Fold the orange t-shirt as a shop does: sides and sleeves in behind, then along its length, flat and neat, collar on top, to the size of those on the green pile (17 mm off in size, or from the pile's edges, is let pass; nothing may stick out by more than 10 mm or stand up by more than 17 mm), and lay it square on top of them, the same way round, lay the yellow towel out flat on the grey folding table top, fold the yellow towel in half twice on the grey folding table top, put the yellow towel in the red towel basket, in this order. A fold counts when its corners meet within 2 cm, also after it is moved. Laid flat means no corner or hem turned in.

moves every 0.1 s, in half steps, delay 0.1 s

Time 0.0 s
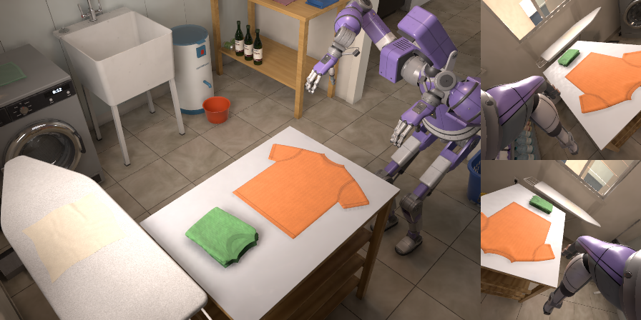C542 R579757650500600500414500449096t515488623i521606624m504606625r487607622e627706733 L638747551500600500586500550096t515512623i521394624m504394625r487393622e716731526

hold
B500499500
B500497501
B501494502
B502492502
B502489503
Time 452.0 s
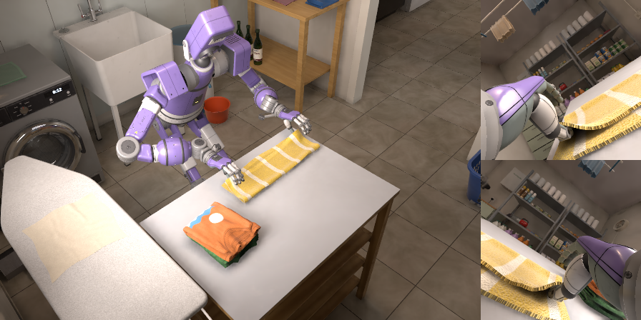C542 R485809561551567446546426451059t515509625i521583626m504583625r487583622e376782583 L557808633550567446454574549058t515490624i521417625m504417625r488416621e512814744

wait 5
R499502502t500504500i500496500m500496500r500496500 L498502499t500494500i500504500m500504500r500504500
R497504503t500505500i500495500m500495500r500495500 L497504500t500493500i500505500m500505500r500505500
R497504503t500505500m500495500r500495500 L497504503i500505500m500505500r500505500
R497504503t500505500i500495500m500495500r500495500 L497504503t500496500i500505500m500505500r500505500
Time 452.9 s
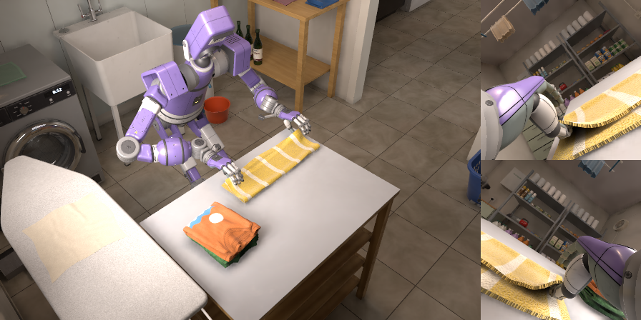C542 R484809561551567446546426451050t515514624i521579626m504579625r487579622e375782583 L557809633550567446454574549048t515484624i521421625m504421625r488420621e512814744

R497504503t500504500i500495500m500495500r500495500 L497504503t500496500i500505500m500505500r500505500
R497506503t500504500i500494500m500495500r500495500 L497506503i500504500m500505500r500505500
R497506503t500504500i500494500m500495500r500495500 L497506503t500496500i500504500m500505500r500505500
R497506503t500504500i500494500m500495500r500495500 L497506503t500496500i500504500m500505500r500505500
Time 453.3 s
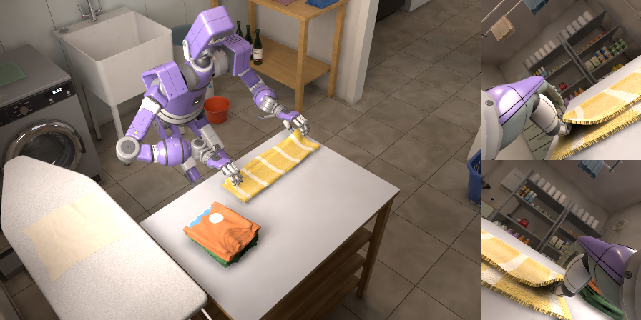C542 R484810562551567446546426451039t515519624i521573626m504573625r487573622e375783584 L556810634550567446454574549038t515480624i521427625m504427625r488426621e511814745

R497504503t500504500i500494500m500495500r500495500 L497504503t500496500i500504500m500505500r500505500
R497504503t500504500i500494500m500495500r500495500 L497504503t500496500i500504500m500505500r500505500
R497504503t500504500i500494500m500495500r500495500 L496504502t500496500i500504500m500505500r500505500
R497506503t500504500i500494500m500495500r500495500 L496506502t500495500i500504500m500505500r500505500
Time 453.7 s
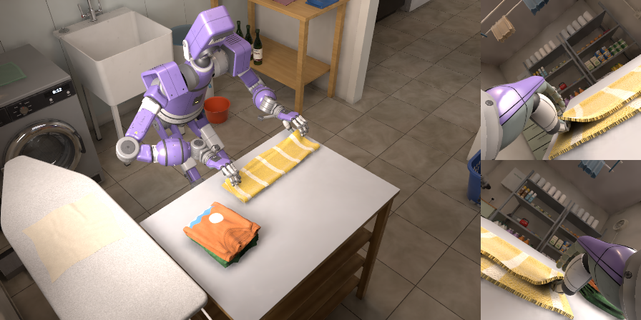C542 R483811563551567446546426451027t515523624i521565626m504566625r487567622e375783584 L556811635550567446454574549028t515475624i521432625m504433625r488433621e509814746

R497506503t500504500i500494500m500495500r500495500 L497506503t500495500i500504500m500505500r500505500
R499506502t500504500i500494500m500495500r500495500 L497506503t500495500i500504500m500505500r500505500
R499504502t499505500i500493500m500495500r500495500 Lt500495500i500504500m500505500r500505500
R496504502t499505500i500493500m500495500r500495500 L499504502t500495500i500504500m500505500r500505500
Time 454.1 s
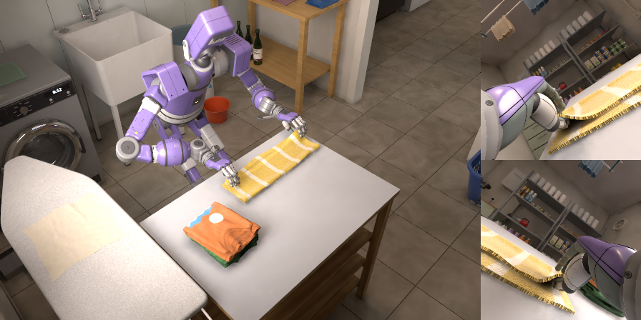C542 R483812563551567446546426451016t516528624i521558626m504560625r487560622e374783585 L555812635550567446454574549016t515469625i521437625m504440625r488439621e508815746

R496504502t500505500i500493499m500495500r500495500 L497506503t500495500i500504500m500505500r500505500
R497506503t500505500i500493499m500495500r500495500 Lt500495500i500504500m500505500r500505500
Rt500505500i500494499m500495500r500495500 L499502502t500495500i500504500m500505500r500505500
Rt500505500m500494500r500494500 Lt500495500i500505500m500506500r500505500
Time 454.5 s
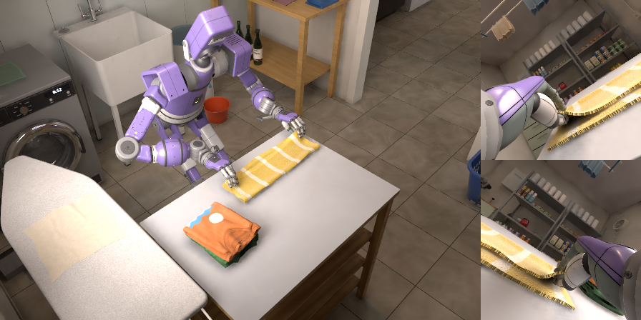C542 R482813564551567446546426451003t515534625i521550625m504554626r487554622e374784585 L555813636550567446454574549004t516463625i521442625m504446626r488446622e507815747

Rt500506500m500494500r500494500 Lt500495500i500505500m500506500r500505500
Rt500505499i500498499m500497499 Lt500493500i500506500m500506499r500505500
Rt502517494i499490496m500496497 Lt500495499i500507499
Rt503530487i498483492m500492495 Lt500496498i500508498
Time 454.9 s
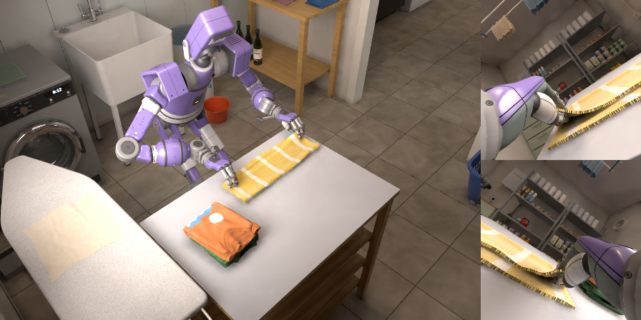C542 R482813564551567446546426451000t515534626i521549625m504549626r487548622e374784585 L555813636550567446454574549002t515463626i521444627m504449627r487452622e507815747

Rt505539481i496479489m501490494 Lt501487496m500506497
Lt502473490i499514494m501509495
Lt504461482i498520491m501512493
Lt505458479i497522489m501514492
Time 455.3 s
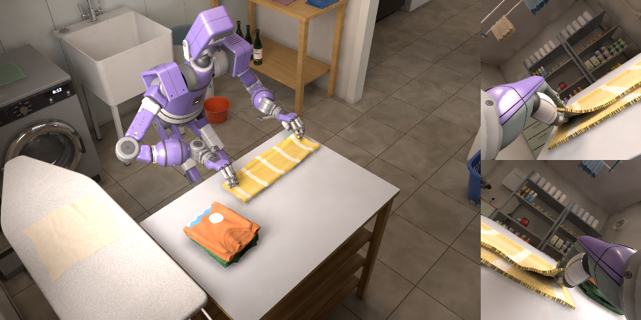C542 R482813564551567446546426451000t515538625i522549625m503548625r487547622e374784585 L555813636550567446454574549000t515463626i522447626m504450627r488453622e507815747

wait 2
Lt504460479
R499500502
R495500503502500501500e498490496 L497500503502500501500
R493500505503500503500 L494500508503500503500
